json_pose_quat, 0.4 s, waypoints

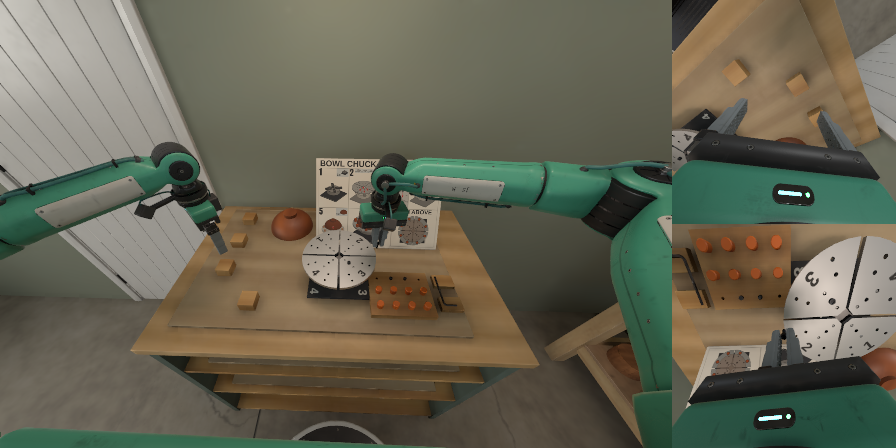R 575 -98 156, 0 0 -100, -14 99 0, 8. L 545 342 186, -1 0 -100, 70 71 0, 104. Base. Camera 139 4 605, 75 3 -66, 3 -100 0
{"right": {"position": [0.575, -0.098, 0.156], "rotation": [0.001, -0.071, 0.997, 0.001], "gripper": 0.008}, "left": {"position": [0.545, 0.342, 0.186], "rotation": [0.003, -0.378, -0.926, 0.000], "gripper": 0.104}, "base": [0.000, 0.000, 0.000]}

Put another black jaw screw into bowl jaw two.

{"right": {"position": [0.593, -0.030, 0.155], "rotation": [0.004, -0.423, 0.906, 0.002], "gripper": 0.000}, "left": {"position": [0.546, 0.342, 0.186]}}
